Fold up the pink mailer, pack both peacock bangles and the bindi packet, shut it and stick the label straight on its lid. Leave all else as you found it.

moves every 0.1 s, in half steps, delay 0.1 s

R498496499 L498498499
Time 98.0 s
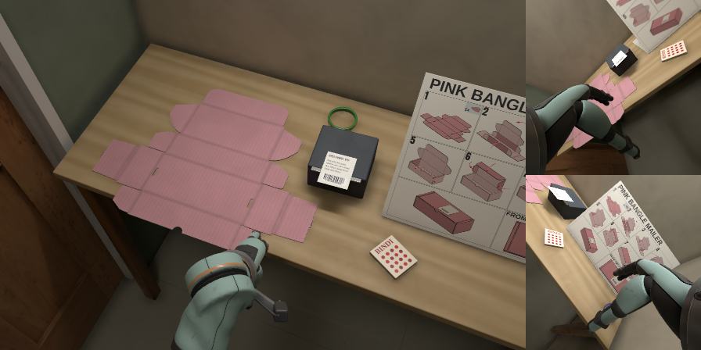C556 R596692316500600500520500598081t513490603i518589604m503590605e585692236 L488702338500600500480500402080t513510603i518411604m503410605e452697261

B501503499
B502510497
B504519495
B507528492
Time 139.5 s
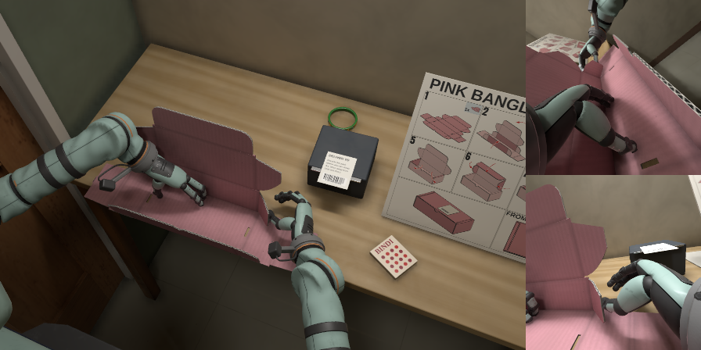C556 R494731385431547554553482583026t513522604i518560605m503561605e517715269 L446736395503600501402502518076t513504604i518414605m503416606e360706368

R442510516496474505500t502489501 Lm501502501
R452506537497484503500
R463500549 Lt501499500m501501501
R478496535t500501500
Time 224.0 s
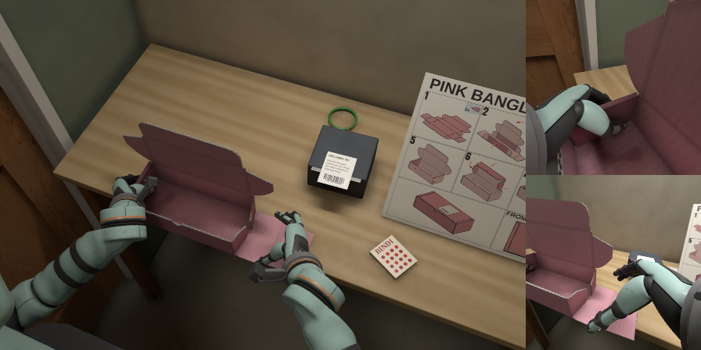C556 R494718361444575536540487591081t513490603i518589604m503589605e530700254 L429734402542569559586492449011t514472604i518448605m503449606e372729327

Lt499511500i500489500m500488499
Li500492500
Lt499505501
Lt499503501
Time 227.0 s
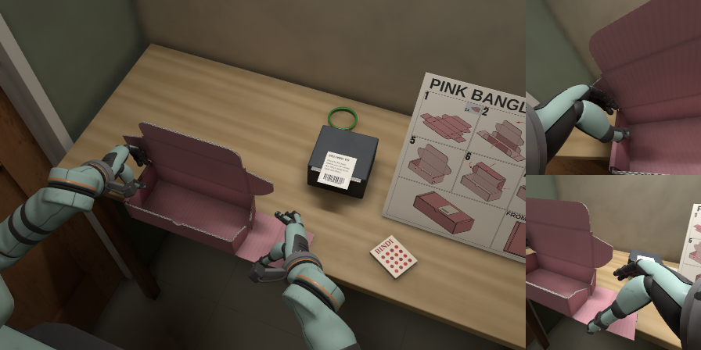C556 R494718361444575536540487591081t513489603i518589604m503590605e530700254 L431715397535592518507516402036t513485605i518437605m503436605e357720351

hold
hold
L503500497502512507500
L508502494505526516500e483480530
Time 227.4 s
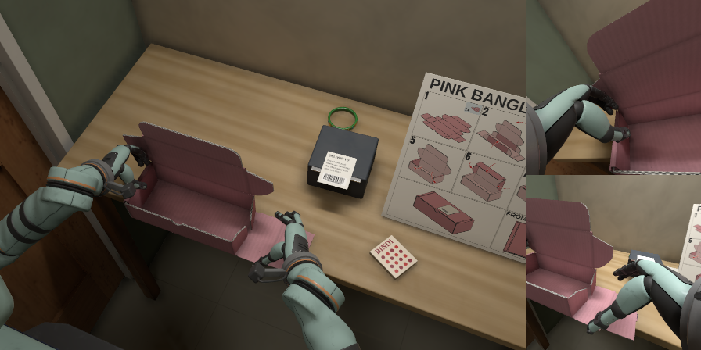C556 R494718361444575536540487591081t513489603i518589604m503590605e530700254 L431715397535592517505516401036t513485605i518437605m503436605e356720351

L510502495504530518500e482474534
L510500495504530518500e487476532
L511502493504530518500e489476528
L511506493501530517500e491478527
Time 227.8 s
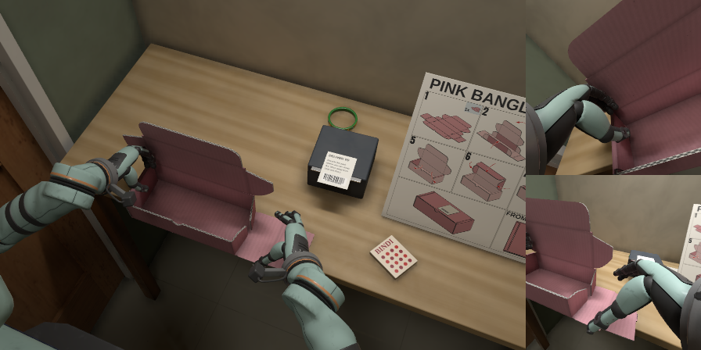C556 R494718361444575536540487591081t513489603i518589604m503590605e530700254 L434717396524596514479519404036t513485605i518437605m503436605e353714359

L511506493499532516500
L511510491497532516500
L513512492495530515500
L513516494495530515500
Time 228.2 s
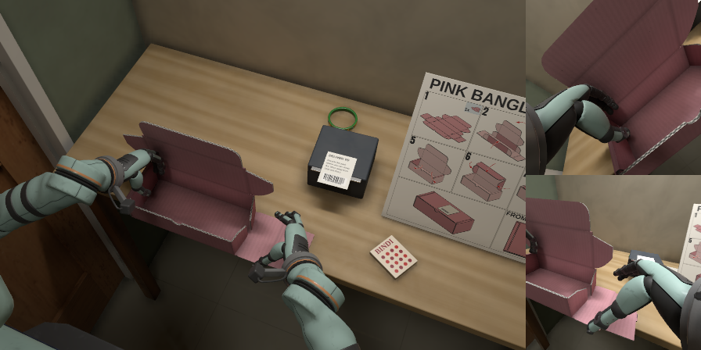C556 R494718361444575536540487591081t513489603i518589604m503590605e530700254 L437720394514599508454514412036t513485605i518437605m503436605e352710364

L513520492495532515500
L513528492493530515500
L510550495494524513500
L508568496495518509500
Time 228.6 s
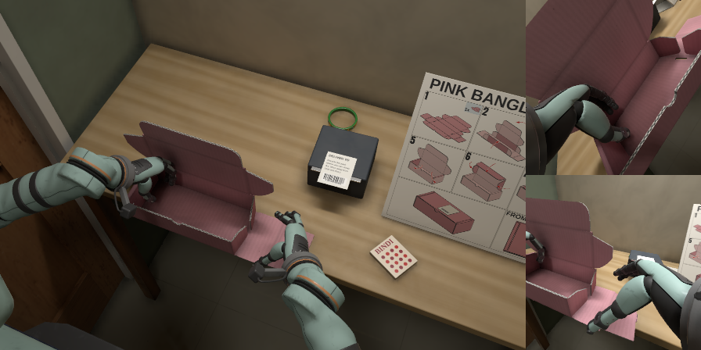C556 R494718361444575536540487591081t513489603i518589604m503590605e530700254 L440726393503600502434503425036t513485605i518437605m503436605e353707366

L503556497
L499534497500502500500
L497516497
hold
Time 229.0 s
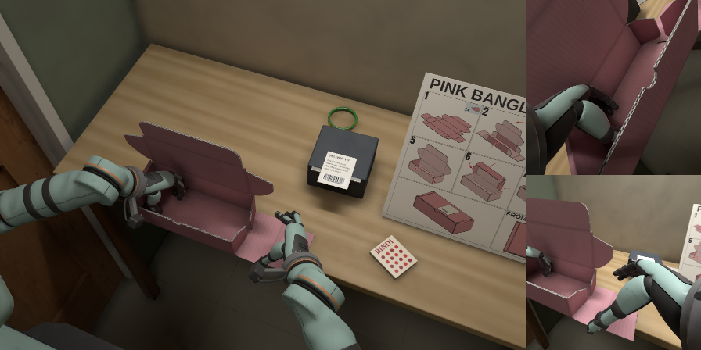C556 R493717361445575536540487591081t513489603i518589604m503590605e530700254 L440736392500600500430500429036t513486605i518437605m503436605e352709365

L498514499
Lm501501500
R499498502501502498500 Li500499501m501501501
R502506494501514490500
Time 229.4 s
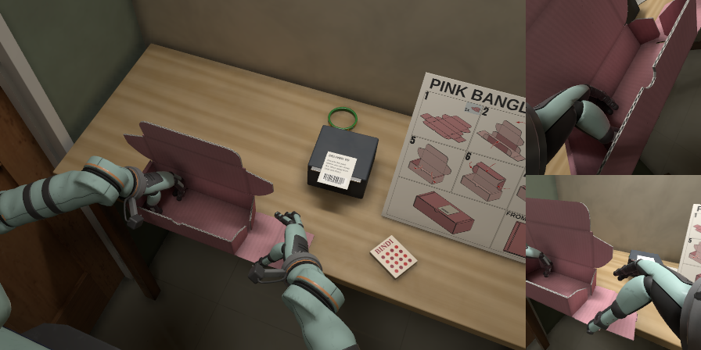C556 R493718361444575536540487591081t513489603i518589604m503590605e530700254 L440736392500600500430500429036t513485604i518437605m503436605e352709365

R506512489501524484500
R506514487502528482500
R508516488500530481500
R508516490500532481500 Li499498500
